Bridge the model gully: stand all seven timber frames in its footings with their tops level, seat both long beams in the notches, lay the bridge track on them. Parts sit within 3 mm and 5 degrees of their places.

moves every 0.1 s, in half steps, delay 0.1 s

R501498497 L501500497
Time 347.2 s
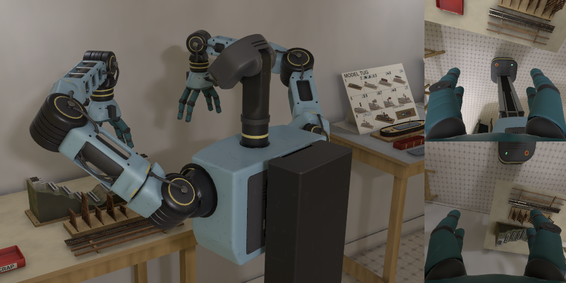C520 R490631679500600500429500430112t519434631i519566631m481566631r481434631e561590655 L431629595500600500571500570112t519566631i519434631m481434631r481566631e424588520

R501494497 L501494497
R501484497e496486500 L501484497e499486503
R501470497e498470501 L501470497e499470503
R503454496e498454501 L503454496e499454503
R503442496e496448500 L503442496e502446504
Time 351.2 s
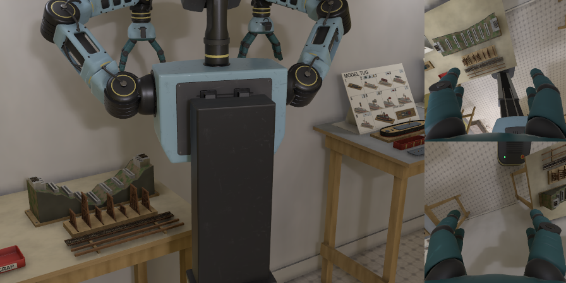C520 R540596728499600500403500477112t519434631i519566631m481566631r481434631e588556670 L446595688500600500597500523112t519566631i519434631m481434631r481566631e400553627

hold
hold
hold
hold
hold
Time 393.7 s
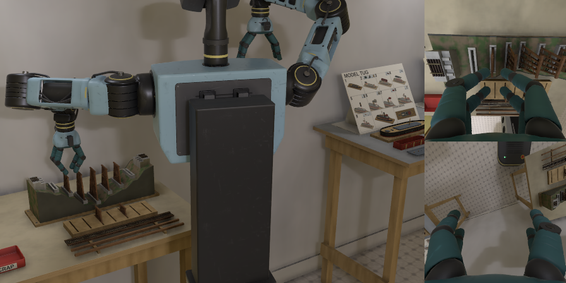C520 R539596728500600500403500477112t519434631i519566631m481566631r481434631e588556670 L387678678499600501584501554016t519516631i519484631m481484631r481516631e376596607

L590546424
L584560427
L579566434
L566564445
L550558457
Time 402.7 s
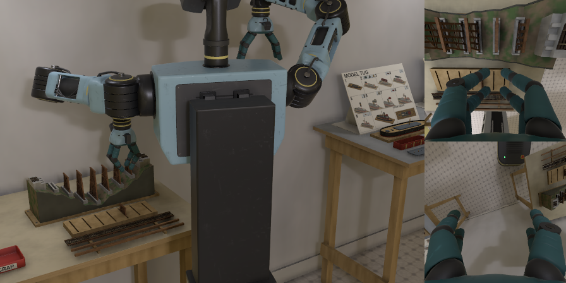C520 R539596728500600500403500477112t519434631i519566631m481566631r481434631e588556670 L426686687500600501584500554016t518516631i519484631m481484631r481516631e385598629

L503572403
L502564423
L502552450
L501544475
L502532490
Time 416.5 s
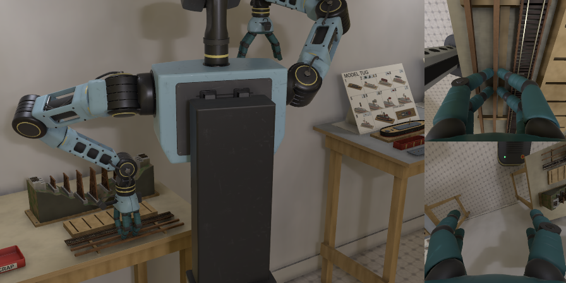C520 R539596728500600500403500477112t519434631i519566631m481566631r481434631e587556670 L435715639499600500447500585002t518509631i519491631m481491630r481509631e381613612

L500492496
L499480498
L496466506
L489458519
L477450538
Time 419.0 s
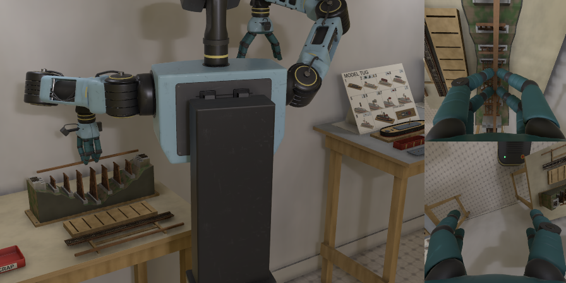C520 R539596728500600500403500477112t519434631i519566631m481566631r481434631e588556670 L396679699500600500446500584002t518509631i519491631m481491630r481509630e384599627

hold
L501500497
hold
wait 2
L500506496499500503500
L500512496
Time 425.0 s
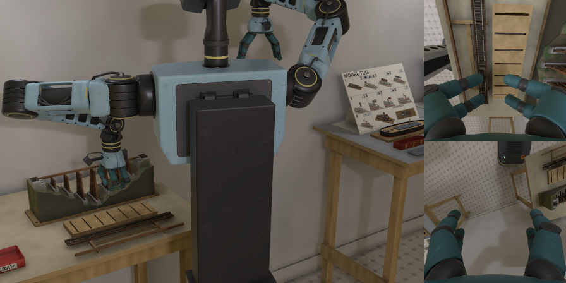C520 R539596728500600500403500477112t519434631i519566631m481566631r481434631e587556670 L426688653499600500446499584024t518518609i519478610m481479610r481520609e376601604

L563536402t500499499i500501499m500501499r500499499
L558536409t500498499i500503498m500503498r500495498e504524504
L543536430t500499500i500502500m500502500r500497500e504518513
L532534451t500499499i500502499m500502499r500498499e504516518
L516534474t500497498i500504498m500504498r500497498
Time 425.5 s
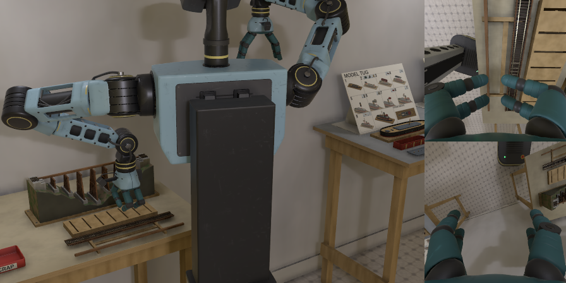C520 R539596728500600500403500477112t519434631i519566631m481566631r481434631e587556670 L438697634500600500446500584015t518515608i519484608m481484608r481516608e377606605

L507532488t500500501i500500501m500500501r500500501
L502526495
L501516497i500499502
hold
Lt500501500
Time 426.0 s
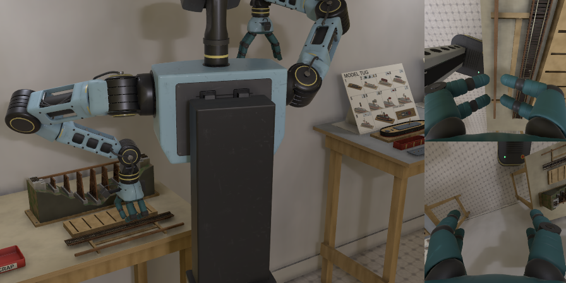C520 R539596728500600500403500477112t519434631i519566631m481566631r481434631e587556670 L439702632500600500446500584014t518515609i519484609m481485609r481516609e378609607

hold
hold
hold
L499500498
L499502498
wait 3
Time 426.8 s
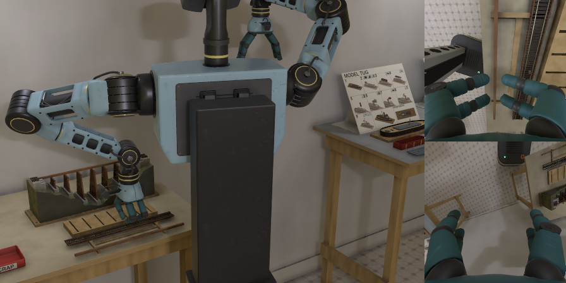C520 R539596728500600500403500477112t519434631i519566631m481566631r481434631e587556670 L439703632500600500446500584015t518516609i519484609m481485609r481516609e378609607

L499520498
L499544498
L501566497500502500500e513536518
L501572497e516542514
L501562497e515536513
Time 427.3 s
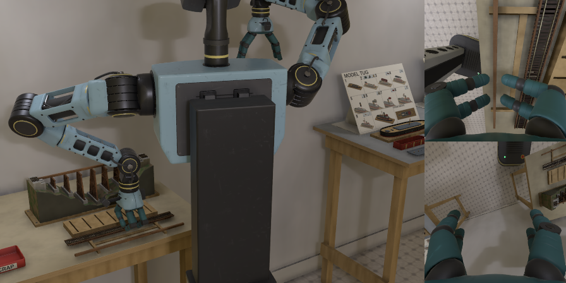C520 R539596728500600500403500477112t519434631i519566631m481566631r481434631e587556670 L439712632500600499446500584015t518516609i519484609m481485609r481516609e380614610

L501548497
L501526497
L502512499
hold
Lt500495500i500505500m500505500r500495500
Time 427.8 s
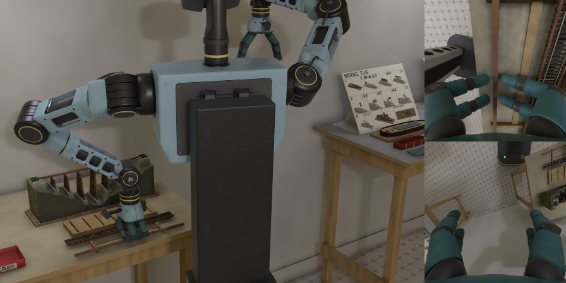C520 R539596728500600500403500477112t519434631i519566631m481566631r481434631e587556670 L439719632500600500447500585015t518516609i519484609m481485609r481516609e382617612

hold
Lt500495500i500505500m500505500r500495500
Lt500495500i500505500m500505500r500495500
Lt500495500i500505500m500505500r500495500
Lt500495500i500505500m500505500r500495500
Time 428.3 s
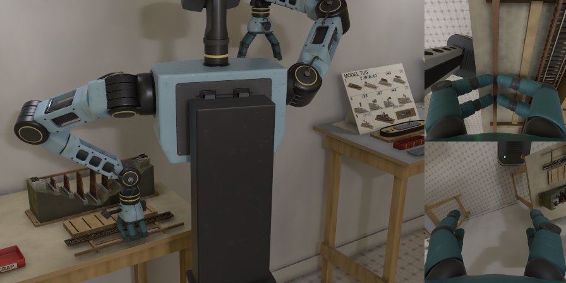C520 R539596728500600500403500477112t519434631i519566631m481566631r481434631e587556670 L439719632500600500447500585001t519508610i519491610m481491610r481509609e382617612

Lt500499499i500502499m500501499r500499499
Lt500498497i500504496m500503496r500497497
L501500497m500503496
L499492498t500498499i500504498m500504498r500496498
L499480498
L493468508
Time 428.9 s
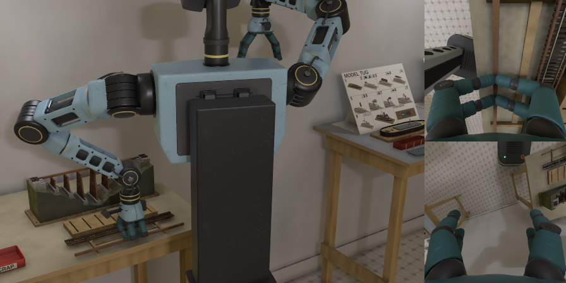C520 R539596728500600500403500477112t519434631i519566631m481566631r481434631e587556670 L439718632500600500447500584000t519507608i519493609m481493608r481507608e381617611

L486460522m500504498
L471452545m500504497
L459446565
L449442581
L441440589
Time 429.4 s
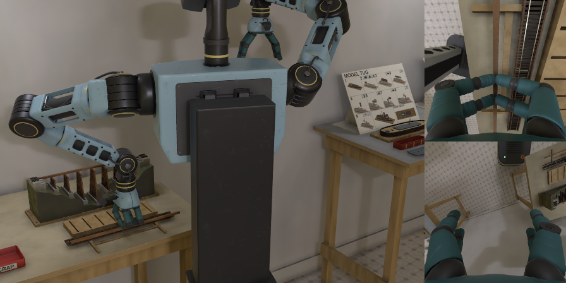C520 R539596728500600500403500477112t519434631i519566631m481566631r481434631e587556670 L433708641500600500447500585000t519507609i519493609m481493609r481507609e379610608

L441440594e494466505
L438442595e495464513
L439444597
L439444597
L439446597
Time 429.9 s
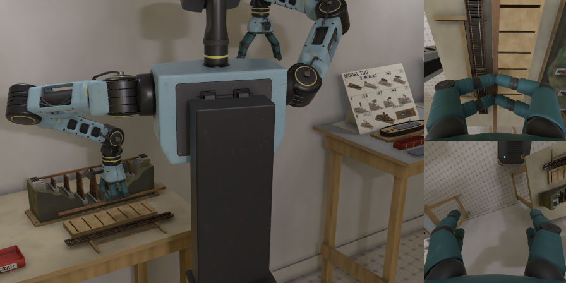C520 R539596728500600500403500477112t519434631i519566631m481566631r481434631e587556670 L420696662500600500447500585000t519507609i519493609m481493609r481507609e378603610

L439446597
L439446597
L439448597
L441450592t500498499r500496496
L446456585
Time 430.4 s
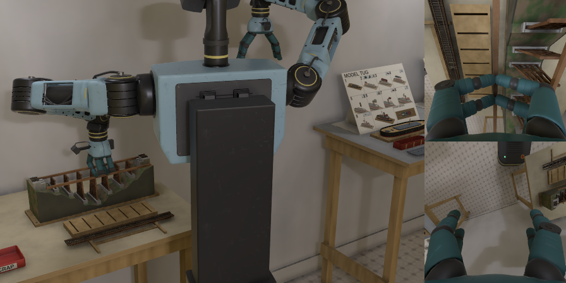C520 R539596728500600500403500477112t519434631i519566631m481566631r481434631e587556670 L406684683500600499447501585000t519507609i519493609m481493609r481507609e380600618

L456468569503498501500
L468484549
L482504527
L493518508
L500522500
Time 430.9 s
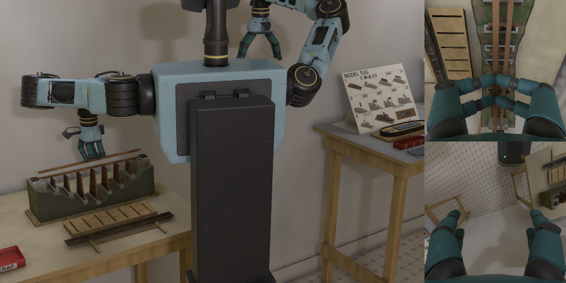C520 R539596728500600500403500477112t519434631i519566631m481566631r481434631e588556670 L398680696501600500446501584000t519507609i519493609m481493609r481507608e383600625

L501516497
hold
hold
hold
hold
hold
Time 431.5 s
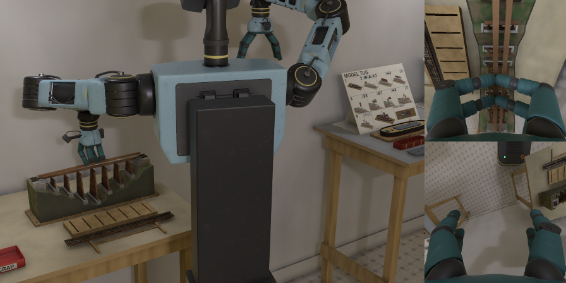C520 R539596728500600500403500477112t519434631i519566631m481566631r481434631e588556670 L398683696500600500446500584000t519507609i519493609m481493609r481507608e383601625

Lt500499500m500504496
L503498496
hold
hold
hold
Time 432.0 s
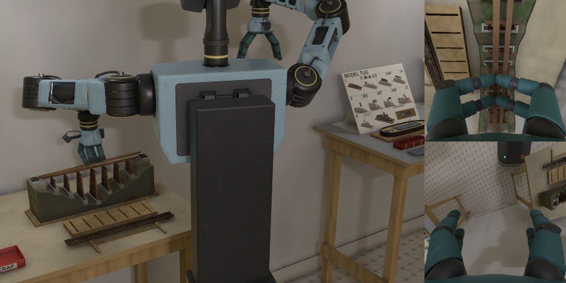C520 R539596728500600500403500477112t519434631i519566631m481566631r481434631e588556670 L398683696500600500446500584000t519507610i519493609m481493608r481507608e383601625

L498504496499500503500
L497512495e505498511
L500516496497502504500
L501514497
L504510500
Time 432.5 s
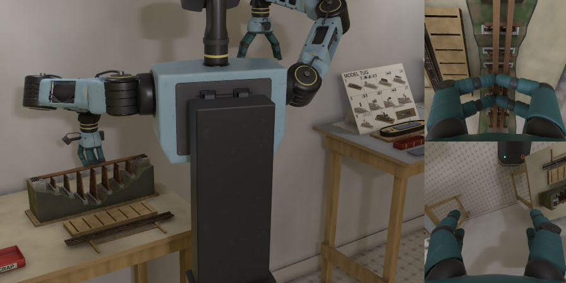C520 R539596728500600500403500477112t519434631i519566631m481566631r481434631e588556670 L398685695498600499446500584000t519507610i519494609m481493608r481507608e384601626

L504506500t500497497i500503497m500504497r500496497
L504506500502500499500t500497498i500503498
L502508499503498496500t500498499i500502499m500503499
L501506497t500500499i500501499m500501499r500499499
Lt500501500i500499500m500499500r500501500
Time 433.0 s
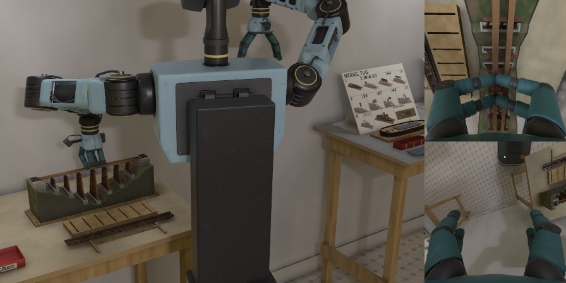C520 R539596728500600500403500477112t519434631i519566631m481566631r481434631e588556670 L398687696500600500446500584000t519508609i519493609m481493608r481507608e384602626

Lt500504500i500497500m500497500r500504501
Lt500507500i500493500m500493501r500507501
hold
Li500495500m500495501
hold
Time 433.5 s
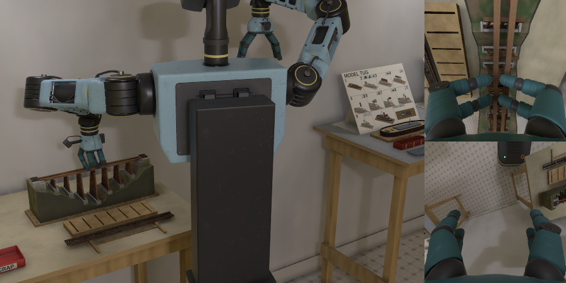C520 R539596728500600500403500477112t519434631i519566631m481566631r481434631e588556670 L398687696500600500446500584012t519515609i519486609m481487609r481514609e384602626

hold
hold
L507484488t500510500i500490500m500489500r500511500
L518474473
L534474447
L547488423i500496500
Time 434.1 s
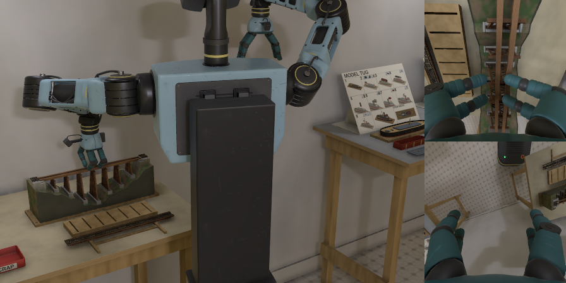C520 R539596728500600500403500477112t519434631i519566631m481566631r481434631e588556670 L401684692500600500446500584030t519524609i519477609m481476609r481524609e382600623

L559504406m500499500r500501500
L563516397
L565526397
L565532397
L566536398
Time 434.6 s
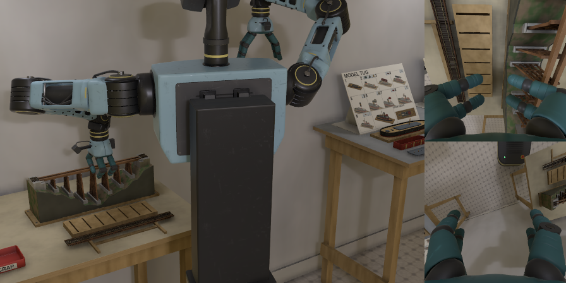C520 R539596728500600500403500477112t519434631i519566631m481566631r481434631e588556670 L412687673499600501446499584033t519525609i519475609m481475609r481525609e378601611

L566538398
L561538403e496512478
L557538412e498512487
L544534431e501512497
L532534451
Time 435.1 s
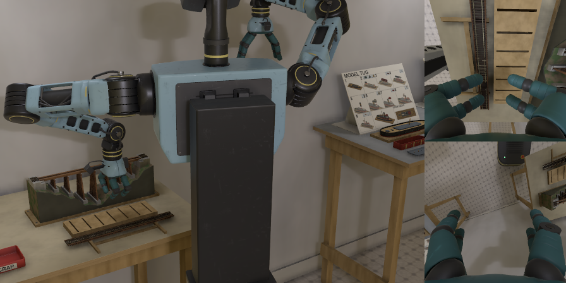C520 R539596728500600500403500477112t519434631i519566631m481566631r481434631e587556670 L426695653499600500446499584033t519525609i519475609m481475609r481525609e377604606

L516532474
L507532488
L502524495
L501516497
hold
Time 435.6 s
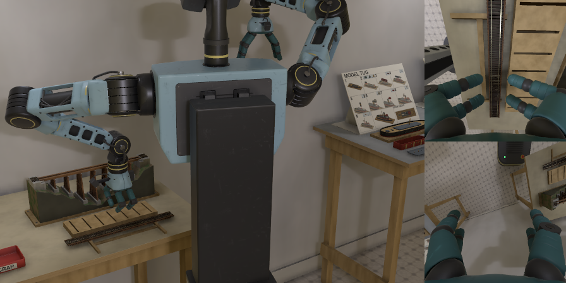C520 R539596728500600500403500477112t519434631i519566631m481566631r481434631e587556670 L428702649500600500446500584033t519525609i519475609m481475609r481525609e378606608

hold
hold
L501522497
L501544497
L501566497
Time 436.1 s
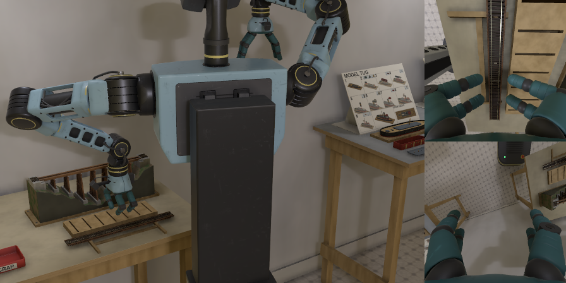C520 R539596728500600500403500477112t519434631i519566631m481566631r481434631e587556670 L428707649500600500446500584033t519525609i519475609m481475609r481525609e378608609

L502570499
L501562497
L501548497
L500528496e507510514
L501512497502502499500
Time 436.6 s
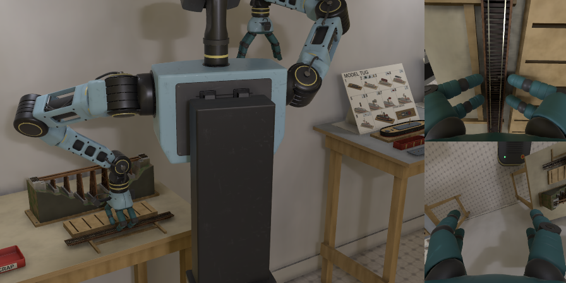C520 R539596728500600500403500477112t519434631i519566631m481566631r481434631e587556670 L429718649500600499446500584033t519525609i519475609m481475609r481525609e381614614

hold
Lt500495500i500505500m500505500r500495500
hold
Lt500495500i500505500m500505500r500495500
Lt500500499i500500499r500499500
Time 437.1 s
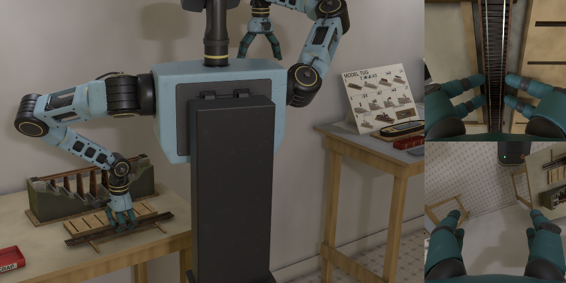C520 R539596728500600500403500477112t519434631i519566631m481566631r481434631e587556670 L428718649500600500447500585025t519520609i519479609m481480609r481520609e381613614

Lt500499499i500503499m500502499r500498499
Lt500498498i500504497m500503497r500496497
L501500497i500504498m500503498
L501490497t500497499i500504498m500504498r500496498
L500478500m500503499
L496464506i500504498r500496498
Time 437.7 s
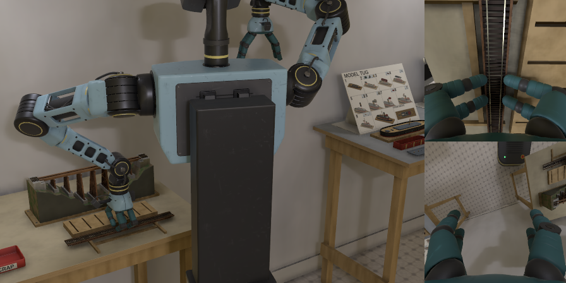C520 R539596728500600500403500477112t519434631i519566631m481566631r481434631e587556670 L428717649500600500447500584021t519519608i519481608m481481608r481519608e381613614

L492456515t500497499i500505498m500504498r500495498
L478444533m500505497
L468434552i500506497r500494497
L456428569t500496498
L450426578
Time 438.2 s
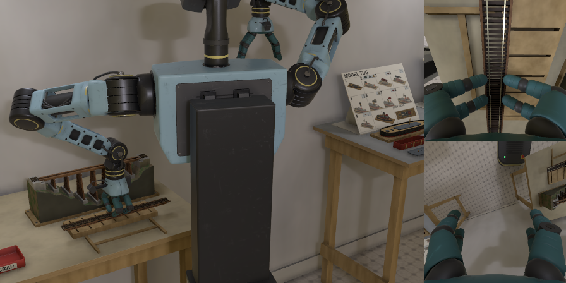C520 R539596728500600500403500477112t519434631i519566631m481566631r481434631e587556670 L423705657500600500447500585021t519519608i519481608m481481608r481519608e379607611

L446428585
L445430587e502470521
L443432588
L444432590
L444434590
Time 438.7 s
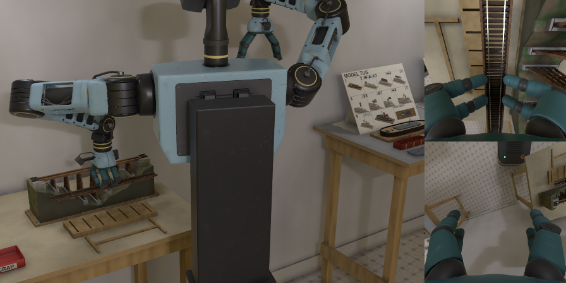C520 R539596728500600500403500477112t519434631i519566631m481566631r481434631e587556670 L411690676501600500447500585021t519519608i519481608m481481608r481519608e379601615

L443436588
L444442586501498502500
L448450579
L460468564
L471488545
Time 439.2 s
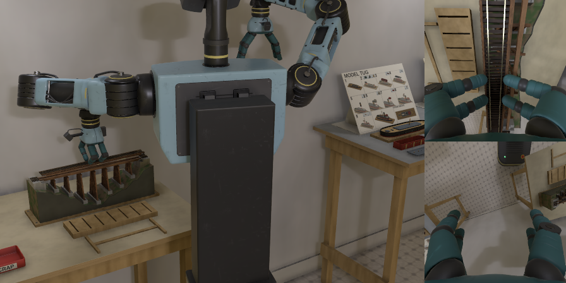C520 R539596728500600500403500477112t519434631i519566631m481566631r481434631e588556670 L399678695501600500446501584021t519519608i519481608m481481608r481519608e382599623

L485508523
L493520508
L500520500
L501514497
hold
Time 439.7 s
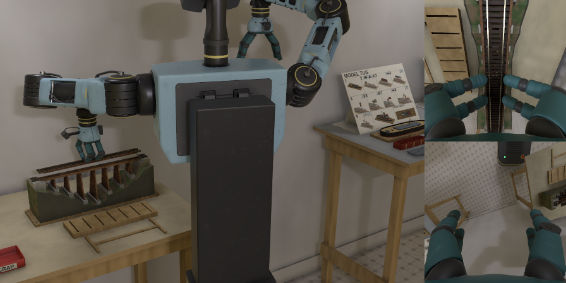C520 R539596728500600500403500477112t519434631i519566631m481566631r481434631e588556670 L397681698500600500446500584021t519519608i519481608m481481608r481519608e384600626

L501502497
hold
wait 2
L501508497
L500516496499502503500
L500520496
